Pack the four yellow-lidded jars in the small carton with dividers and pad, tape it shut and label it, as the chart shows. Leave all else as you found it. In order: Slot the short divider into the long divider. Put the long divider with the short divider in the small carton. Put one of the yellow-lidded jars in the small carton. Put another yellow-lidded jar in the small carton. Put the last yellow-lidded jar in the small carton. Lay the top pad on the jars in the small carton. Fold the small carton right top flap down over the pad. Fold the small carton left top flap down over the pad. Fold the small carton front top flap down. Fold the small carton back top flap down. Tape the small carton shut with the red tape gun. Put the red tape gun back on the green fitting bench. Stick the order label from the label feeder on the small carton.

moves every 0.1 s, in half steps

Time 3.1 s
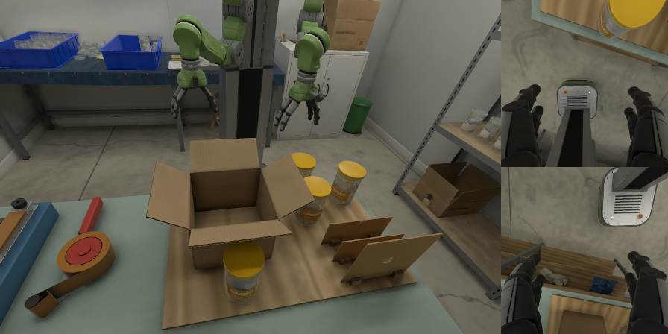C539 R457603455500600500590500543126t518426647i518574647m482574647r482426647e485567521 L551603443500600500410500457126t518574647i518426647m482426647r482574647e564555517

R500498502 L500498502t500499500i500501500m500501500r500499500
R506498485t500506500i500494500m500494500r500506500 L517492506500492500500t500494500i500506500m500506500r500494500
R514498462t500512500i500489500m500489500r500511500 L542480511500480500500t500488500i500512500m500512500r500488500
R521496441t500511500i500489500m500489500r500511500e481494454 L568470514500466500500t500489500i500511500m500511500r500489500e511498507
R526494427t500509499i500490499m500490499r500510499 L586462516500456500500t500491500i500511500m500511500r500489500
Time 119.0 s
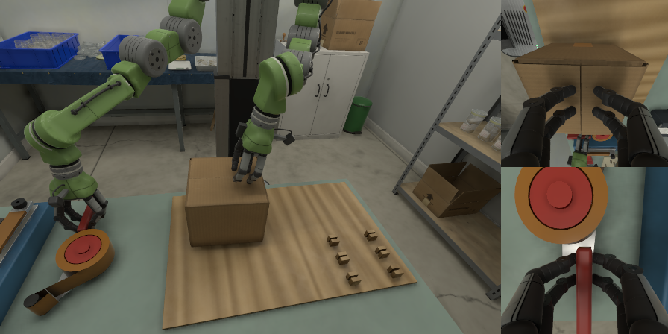C539 R401637351504598480402500480015t518485646i518516646m482515645r482484646e431552431 L503602367475597497512500401025t518520646i518479647m482479647r482521647e540556442

R505410505484482516500
R509410511475472525500 Lt500500501i500501500
R510416513469462532500 Li500501500
R510426513466458536500 Li500500499
R507432511464458536500 Li500499500
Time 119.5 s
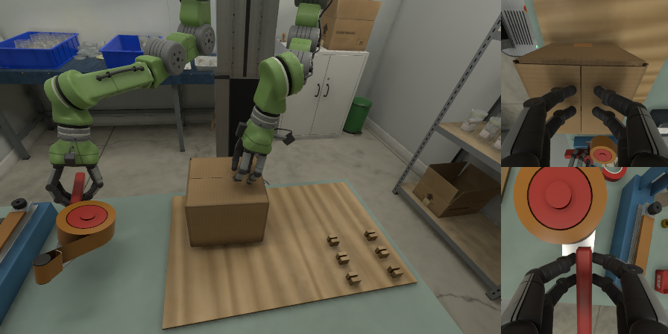C539 R403615353489590458415469457015t518485646i518516646m482515645r482484646e442557450 L503602367475597497512500401025t518521647i518480647m482479647r482521647e540556442

R507444511466458536500
R505454511466458536500
R505466509464458536500
R505476509464458536500
R505488509464458536500t500526486m500465480
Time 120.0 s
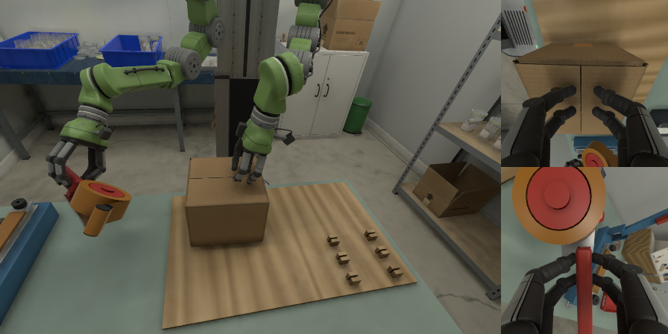C539 R404604354484566427453430446015t518484646i518516646m482515645r482484646e449567469 L503602367475597497512500401025t518521647i518480646m482479647r482521647e540556442

R505494507464458534500 Lt500500499i500498501
R503498508464458536500
R501498508464458536500
R501500510466458536500
R503498508466458536500
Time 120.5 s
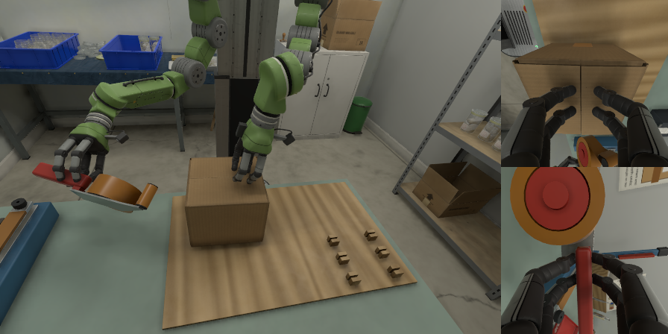C539 R405603355500536407501407464015t518484646i518515646m482515645r482484646e451577476 L503602367475597497512500401025t518521646i518480646m482479647r482521647e540556442

R503498506466458536500 L500506504
R502496504466458536500 L500508504t501500500
R500494504469464532500 L500510504i500497501
R500494504475470525500 L500514504
R502496504482478516500
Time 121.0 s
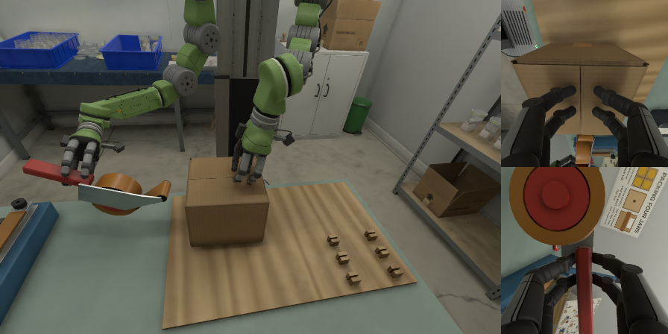C539 R405603356526513404538408498015t518484646i518515645m482515645r482484646e443582471 L503602367475597497512500401025t519520646i518479646m482479647r482521647e540556442

R502496502489488509500 Lt500501501
Re491510493
R502496502498498500500
hold
hold
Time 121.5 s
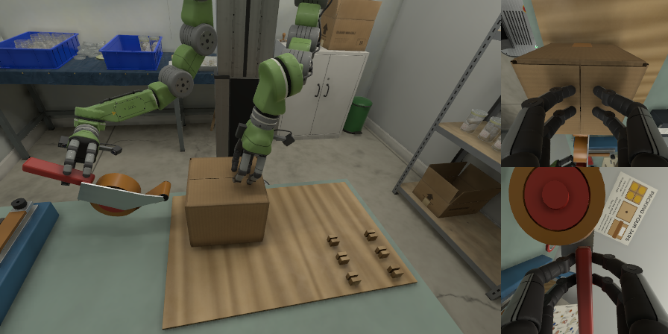C539 R405603357531509405543410506015t518484646i518515645m482515646r482484646e440583469 L503602367475597497512500401025t519520646i518479646m482479647r482521647e540556442

R516500502502500498500
R533502504 L501512506500500502500t500502501
R547506507 Li500498502
R551504506 Lt499503501
R541500507
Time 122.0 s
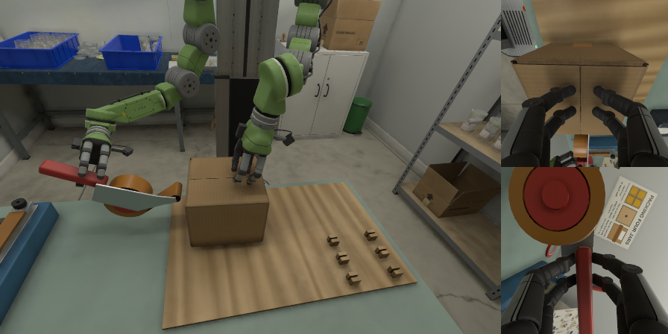C539 R414604358531510405543410505015t518484646i518515645m482515646r482484646e446584473 L503602367475597497512500401025t519520646i518479646m482479647r482521647e540556442

R529494505
R523486503 L500514504500500502500t500502501i500497502
R520478502
R516478502
R512480503t501528485i500468481r500535480 Li500497502
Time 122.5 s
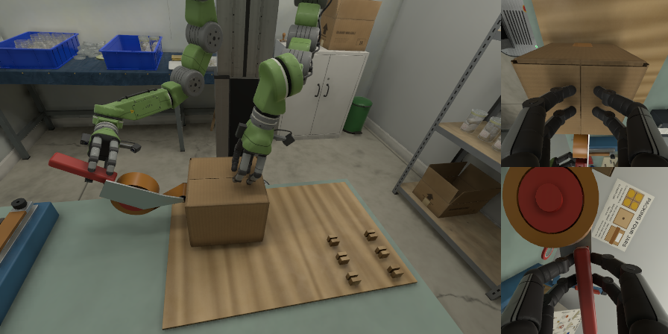C539 R419601358531510405544410505015t517482646i518513645m482516646r482485646e449584476 L503602367475597497513500401025t518521646i518480646m482479647r482521647e540556442

R508478501 Lt500503501i500496502
R506470501 L501514506
R506464501
R506462501
R506464501
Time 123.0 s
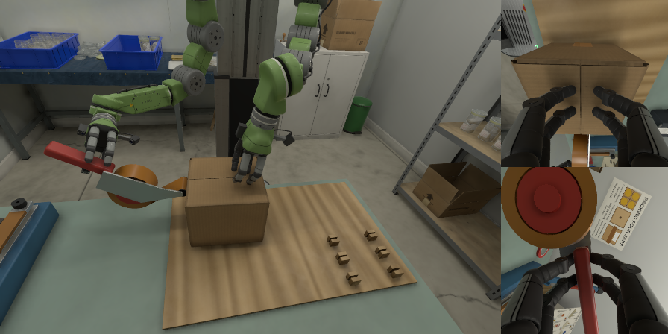C539 R419593358531510405544410505015t517482646i518513645m482517646r482485646e450584477 L503602367475597497512500401025t518521646i518480646m482479647r482521647e540556442

R506466501
R504472502500498500500
R500474500499498506500
R504468500498500516500 Li500495502
R508452501497500525500
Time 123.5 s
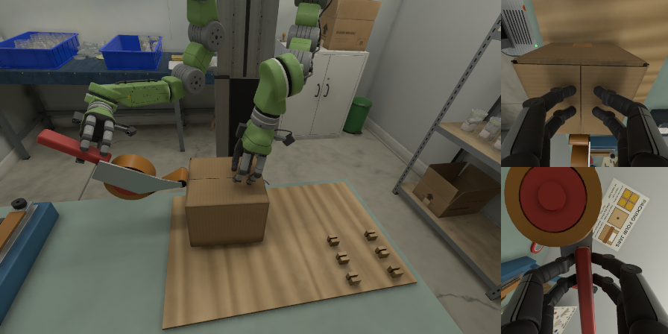C539 R419586358531511405551414506015t518483646i518514645m482516646r482485646e450583477 L503602367475597497513500401025t518521646i518480646m482479647r482521647e540556442

R521438504495500529500
R533432506496500533500
R541434507494500535500
R547436507494500535500
R553442506496500535500 Li500494503
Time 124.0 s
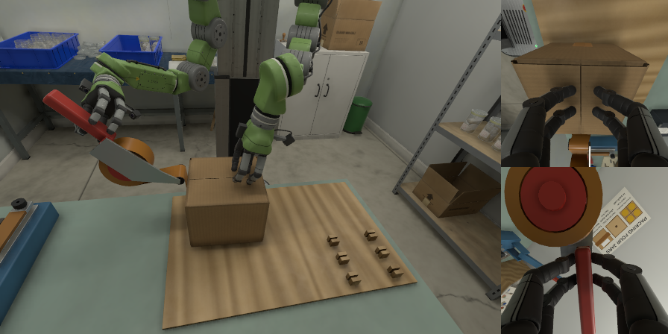C539 R428569360526516405576435510015t518483645i518515645m482516646r482485646e454581480 L503602367475597497513500401025t518521646i518480646m482479647r482521647e540556442

R559448507496500535500i499467480m499464480r499535480
R565454509494498535500
R570460510494498537500
R572466510494500537500
R574472510496500535500i499466480m499464480r499535480
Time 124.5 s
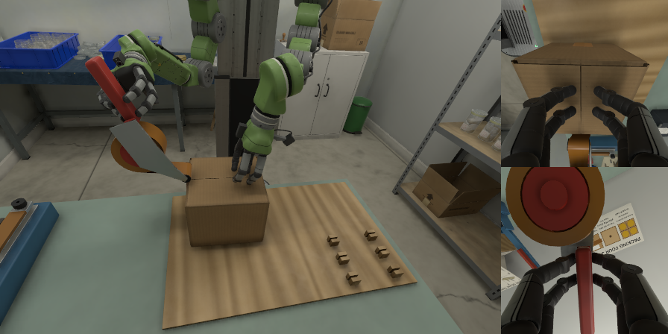C539 R445558362519520404593465512015t518484645i518515646m482516646r482485646e458579486 L503602367475597497512500401025t518521647i518480647m482479647r482521647e540556442

R572478510496498535500 Li500493502
R568482510494498535500i499465479m499464480r499535480
R555490508494498533500
R545498507495500529500
R535500506499500522500 L502510504i500493502
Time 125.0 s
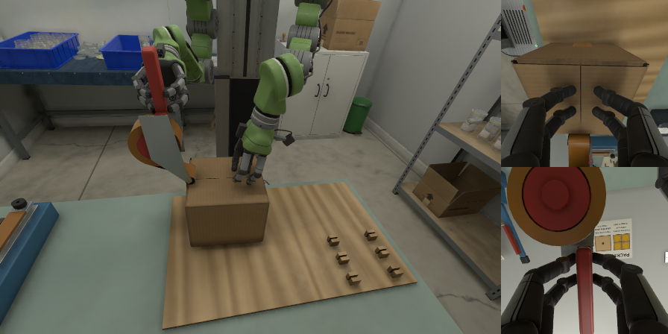C539 R461555364513521403599496513015t518484645i518516646m482516646r482485646e459579492 L503602367475597497512500401025t518521647i518480646m482479647r482521647e540556442

R531498504498498516500 L504500504498500500500
R529500505499498510500 L508478501494500497500
R529502507501500506500 L514452498491500495500t500501501i500494502
R531502508501500506500 L519436492491500493500t500498500i500501500
R535502508499500506500 L525434487493498491500t500498499i500505499
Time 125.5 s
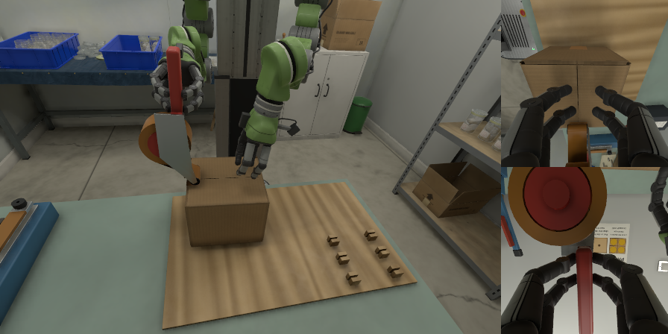C539 R469554365512521403599506513015t518485645i518516646m482516646r482485646e458579493 L506594365478597492513495401033t518523648i518473649m482479647r482521647e540554442

R537502506 L528434481493498491500i500506498
R539502506500500504500 L529436474493500491500
R541500505501500506500 L529438472495500491500
R541500507501500506500 L527438473495498489500
R545502507499498506500 L525438471495498489500
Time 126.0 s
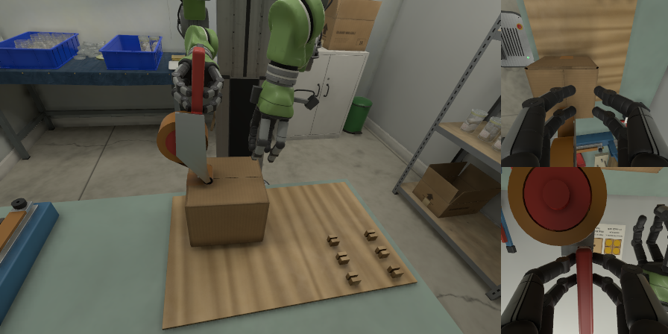C539 R479554366510521403599510513015t518484645i518516646m482516646r482485646e457579492 L514577358488598486513488402026t518521647i518479647m482479647r482521647e540542437

R547502509499498506500 L523440469497500488500
R551500508501500508500 L522440467497498488500
R555502508501500508500 L522440465497498488500
R563502509499500510500 L522444465497498488500
R570502510499500512500 L520448467497498490500
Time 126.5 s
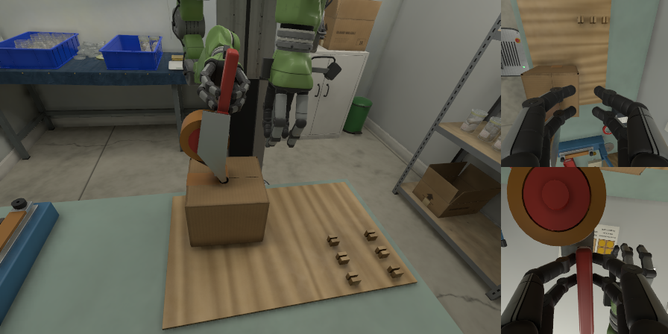C539 R493554368509520402598517512015t518484645i518516646m482516646r482485646e457580489 L520561348498599484513484402026t518521647i518479647m482479647r482521647e539527429

R576504511498498514500 L517454472495500495500
R582504513498498514500i499465479m499464480r499535480 L513460476494500497500
R584506512500498516500i499465479m499464480r499535480 L512466481494500497500
R586508512500500516500t501526487i499465479m499464480r499535480 L510470485494500499500
R588510512498500516500i499465479m499464479r499535480 L508472485492500499500
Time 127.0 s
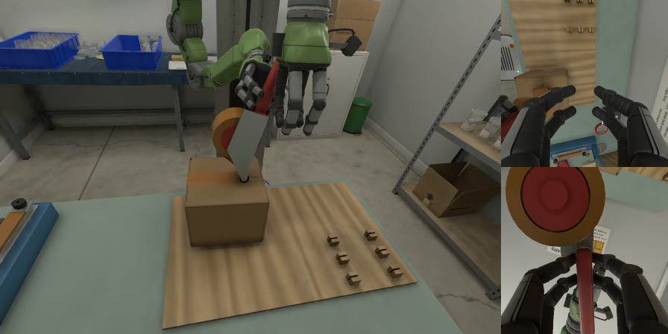C539 R514555371506520402594532512015t518484645i518515646m482516646r482485646e464580481 L523551341502598479512479403026t518521647i518479647m482479647r482521647e539517425

R590512512498498518500i499465479m499463479r499535480 L509472487492500499500
R584514510500498518500i499465479m499463479r499535480 L507474489492500499500
R574514510500498514500i499465479m499463479r499535480 L507480491494500499500
R555514510499498512500i499465479m499463479r499535480 L503486494496500500500
R539512508499498510500i499465479m499463479r499534480 L502490498496500500500
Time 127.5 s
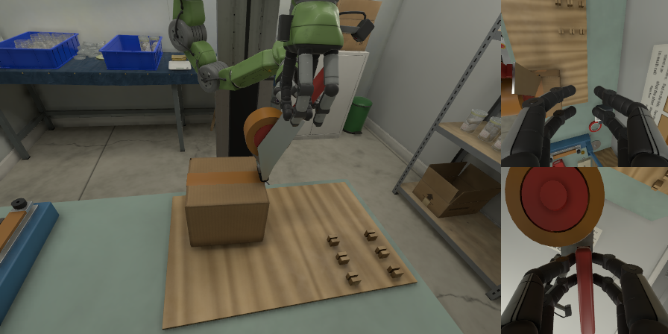C539 R535558373503519402587547512015t519485645i518517646m482516646r482484646e475578475 L525545338503596474512474404026t518521647i518479647m482479647r482521647e539515424

R521502504499500506500i499463478m499464479r499536479
hold
hold
hold
hold
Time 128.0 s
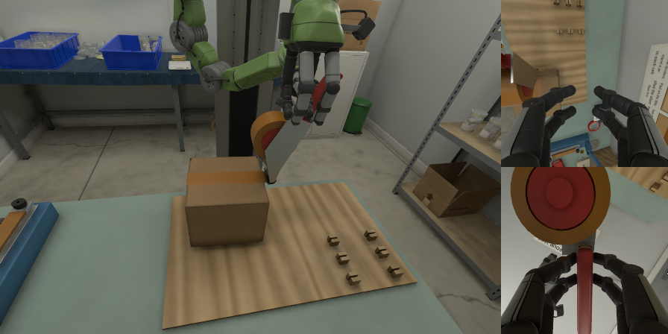C539 R537559374503518402586549512015t519486645i518517646m482516646r482484646e476578474 L525545337503596473512472405026t518521647i518479647m482479647r482521647e539515424

hold
L502498504
R498498500500500504500 L503498506
Re504510498 L501498506
hold
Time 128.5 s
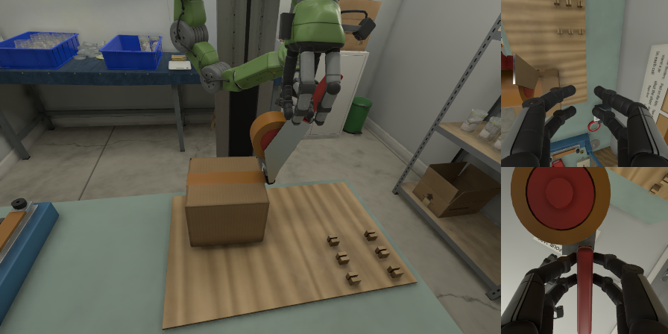C539 R537559373503519402586550512015t519486645i518517646m482516646r482484646e477578474 L525545338503596473512473405026t518521647i518479647m482479647r482521647e539515424

hold
hold
R511496505497500512500 L495508509
R525496507495500525500 L489518511502500500500
R539502510496500533500 L484534516506500501500
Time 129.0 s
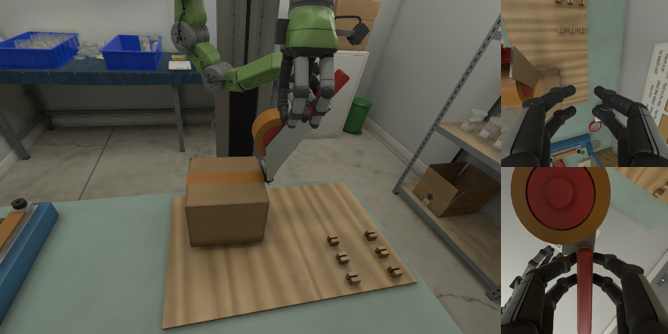C539 R540559374501517401580559511015t519486645i518517646m482516646r482484646e479578474 L524547339503596474512474404026t518521647i518479647m482479647r482521647e538517425

R551512508496500535500 L478548521506500501500
R562524511494500537500 L473560525508500501500
R566532512494500539500 L469566526508500501500
R566540512496498539500 L469568528508500501500
R562544511496498537500t499524488 L469570528508500501500
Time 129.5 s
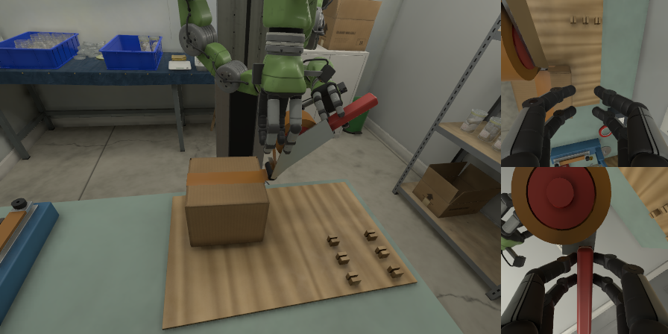C539 R557568376496512401555583508015t519486645i518517646m482516646r482484646e490576471 L516565345502598481512481403026t518521647i518479647m482479647r482521647e535527427

R553552510494500539500 L469572528508500501500
R545558509494500539500 L469576530508500501500
R539566508496498539500 L467582532508500501500
R533568506496498537500 L466590534508500501500
R523564505496500533500 L469586530506500501500
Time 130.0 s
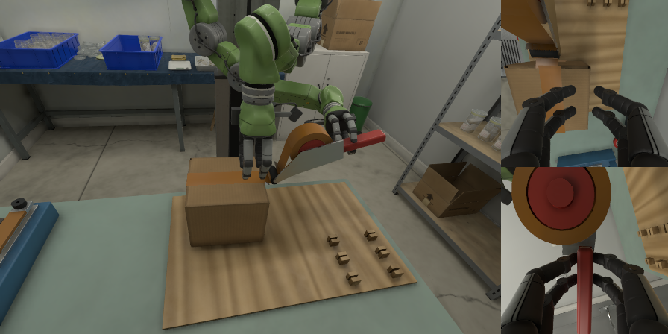C539 R569585378493505400524597503015t519486645i518517646m482516646r482484646e501573469 L507588353501599489513489401026t518521647i518479647m482479647r482521647e532539431

R515554506497500527500 L475580525506500501500
R509544505498498520500 L486566518
R500532502500498516500 L493552511
R494518501499500510500 L496540504
R490504501 L498530504
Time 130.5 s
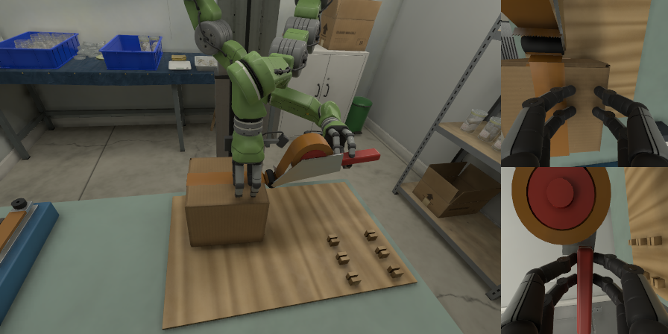C539 R570595378492502400511599501015t519486645i518517646m482516646r482484646e506572468 L505603355501600491513491401026t518521647i518479646m482480647r482521647e531547433

R486496502 L498516502
R484492500
R483484496 Li500499501m500498501
R483484496
R488494497 Li500498502m500497501
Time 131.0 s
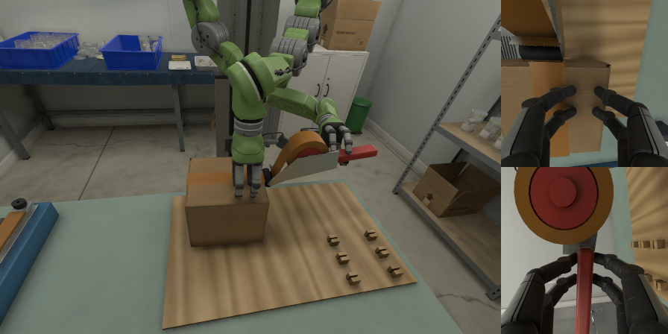C539 R567592378493503400511599502015t519486645i518518646m482515646r482484646e502574469 L505603355500600491513491401026t518521647i518480646m482480646r482521647e531547433

R492510499
R494524499 Li500498502
R494532501 Lm500497502
R494536501
R494536501 Li500498502
